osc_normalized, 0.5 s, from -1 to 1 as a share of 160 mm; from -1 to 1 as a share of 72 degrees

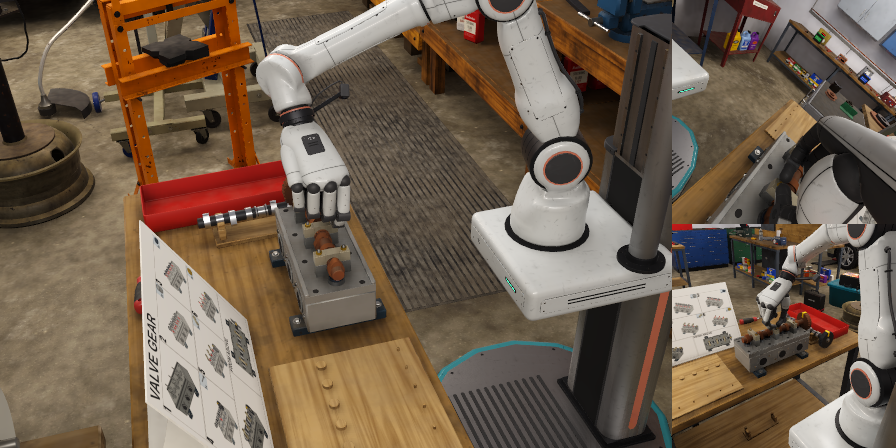R 520 -2 153, 1 0 -100, -17 99 0, 0, tips 24 53 155, 26 78 157, 10 64 90, -14 61 80, -31 59 73. Base. Camera 758 1172 958, -17 -81 -56, -97 24 -5

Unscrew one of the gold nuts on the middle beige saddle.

[0.001, -0.014, 0.005, -0.002, 0.000, -0.355, 1.00, -0.011, -0.072, 0.033, -0.011, 0.065, 0.032, 0.000, 0.000, 0.000, 0.000, 0.000, 0.000, 0.000, 0.000, 0.000, 0.000, 0.000, 0.000]
